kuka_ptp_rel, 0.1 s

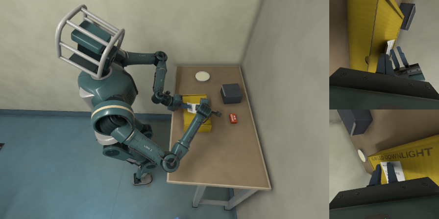R joints 45 32 -44 96 72 -67 -116, 536 -68 97, 29 65 -70, -27 -65 -71, 17. L joints 72 12 -103 116 7 -91 9, 446 -50 95, 85 -18 -50, 49 -10 87, 0. Torso joints 415. Base. Camera 225 -693 965, 7 60 -79, 98 -20 -7

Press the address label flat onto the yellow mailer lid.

R: GRIP(18.0)
L: GRIP(12.1)
